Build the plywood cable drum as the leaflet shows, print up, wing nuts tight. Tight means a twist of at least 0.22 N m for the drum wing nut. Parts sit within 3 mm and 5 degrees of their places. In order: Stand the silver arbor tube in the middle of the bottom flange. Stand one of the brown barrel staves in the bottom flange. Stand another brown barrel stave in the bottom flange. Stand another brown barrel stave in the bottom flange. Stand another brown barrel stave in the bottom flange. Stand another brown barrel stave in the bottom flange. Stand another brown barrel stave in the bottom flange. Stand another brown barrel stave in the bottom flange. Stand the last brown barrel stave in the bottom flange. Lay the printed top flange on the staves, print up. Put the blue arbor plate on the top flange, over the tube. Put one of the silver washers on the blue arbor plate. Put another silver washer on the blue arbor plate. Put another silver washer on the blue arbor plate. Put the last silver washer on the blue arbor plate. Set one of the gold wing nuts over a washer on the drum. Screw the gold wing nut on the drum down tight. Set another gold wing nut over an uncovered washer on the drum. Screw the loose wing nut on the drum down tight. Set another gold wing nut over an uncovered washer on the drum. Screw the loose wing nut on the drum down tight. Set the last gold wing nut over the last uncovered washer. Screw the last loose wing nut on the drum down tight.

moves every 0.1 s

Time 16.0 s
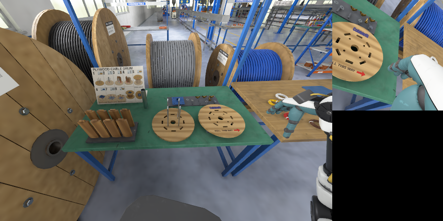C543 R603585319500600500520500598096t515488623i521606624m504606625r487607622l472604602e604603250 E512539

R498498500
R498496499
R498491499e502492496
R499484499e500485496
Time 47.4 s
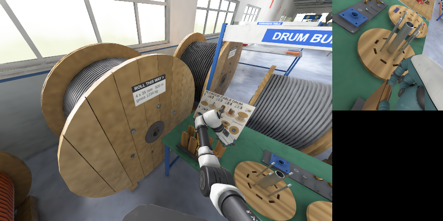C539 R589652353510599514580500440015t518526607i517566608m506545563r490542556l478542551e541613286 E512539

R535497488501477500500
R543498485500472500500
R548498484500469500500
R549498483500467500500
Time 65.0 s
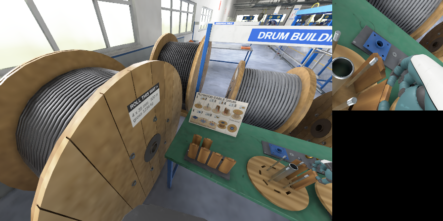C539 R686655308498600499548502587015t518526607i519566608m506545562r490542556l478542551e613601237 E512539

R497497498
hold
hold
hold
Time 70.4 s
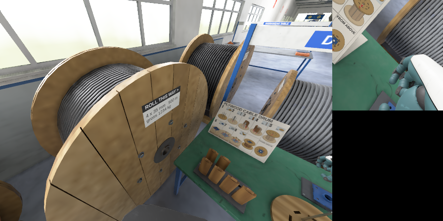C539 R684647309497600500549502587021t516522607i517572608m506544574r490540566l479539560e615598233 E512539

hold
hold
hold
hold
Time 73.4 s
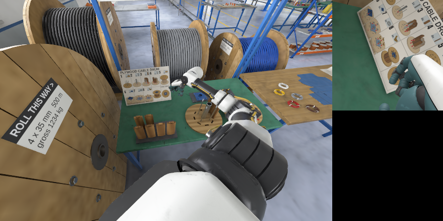C551 R513642397501600499417501556021t516522607i517572608m506544574r490540566l479539560e576595317 E459551

R453499460500477501500
R452498460500478501500
R453498460500478500500
R453498460500477500500
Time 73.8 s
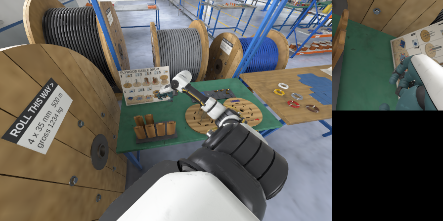C551 R494642380501600500403501526021t516522607i517572608m506544574r490540566l479539560e568605315 E459551

R454499460500478500500
R455499461500478500500
R457502463500479500500
R462505467500482500500
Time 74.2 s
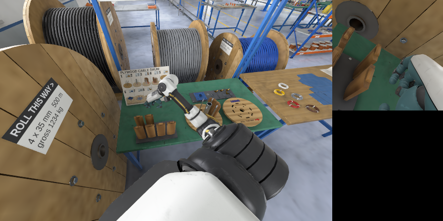C551 R476643365501600500400501495021t516522607i517572608m506544574r490540566l479539560e549619311 E459551

R471510474500487500500
R481512483500491500500
R491512491500495500500
R497509497
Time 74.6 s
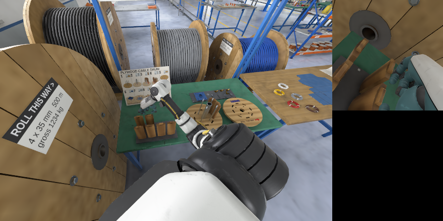C551 R469648359500600500401501483021t516522607i517572608m506544574r490540566l479539560e537625305 E459551

R500505499
hold
hold
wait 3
R499499500
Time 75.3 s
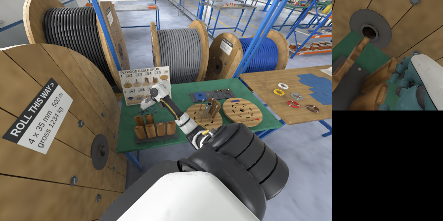C551 R469649359500600500401500484021t516522607i517572608m506544574r490540566l479539560e537625305 E459551

hold
hold
hold
R500501499
R500503499499500501500
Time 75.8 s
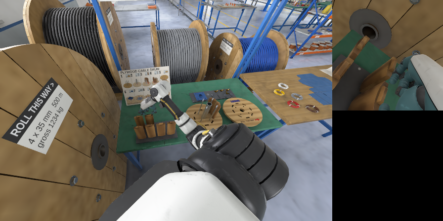C551 R469650359500600500401500484021t516522607i517572608m506544574r490540566l479539560e537625305 E459551

R499506499
R500508499
R500507499
R499504499
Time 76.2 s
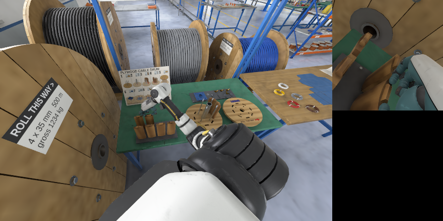C551 R469653359499600499401499484021t516522607i517572608m506544574r490540566l479539560e537626304 E459551

R499501499
hold
hold
Rt501505499i501495500
hold
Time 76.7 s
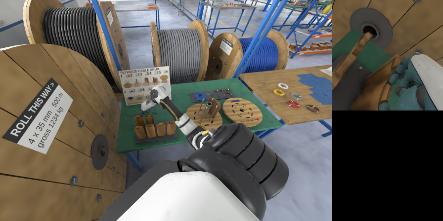C551 R469654359499600499401499484017t517524606i517569608m506544574r490540566l479539560e537626304 E459551

Rt501504500
Rt500497500i500495500
Rt500500499i500498499
Rt500507497i501493497m500500497r500500498l500500498
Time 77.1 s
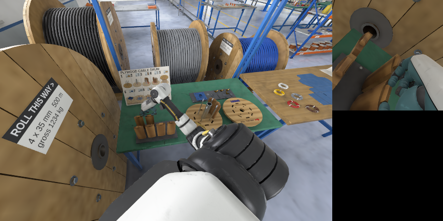C551 R469654359499600499401499484016t517524606i518566607m506544574r490540566l479539560e537626304 E459551

Rt501515495i502489495r500500497l500500497
Rt501515495i502488494m500500497l501500497
Rt502516495i503485494m500500497r500500497l501501497
Ri503485493m500500497r500500497
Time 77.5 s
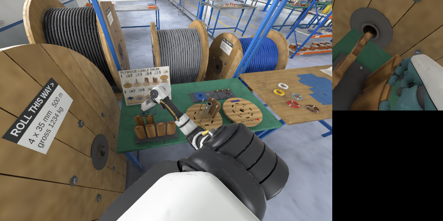C551 R469654359500600500401499484014t517526606i518566608m506544570r491540562l479540556e537626304 E459551

Rm500500497l500500498
Rt501515494m500500497r499500497l500500498
hold
Rm500500497r500501497l500501498
R499496499
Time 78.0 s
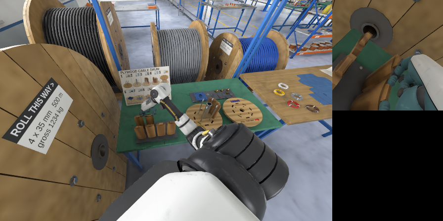C551 R469653359500600500401500484014t517526607i518566608m506544565r490541558l479540553e537626304 E459551

R499493499
R499488499m500501498r499501499l500501499
R500487499
R500488499
